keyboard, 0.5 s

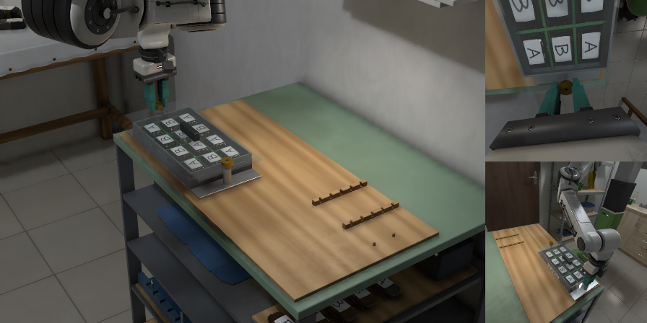R -208 791 1589, 0 100 0, -79 0 -62, 25. Base. Camera 871, 0 52 86, 100 -1 0

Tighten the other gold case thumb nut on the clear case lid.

> e1 z15
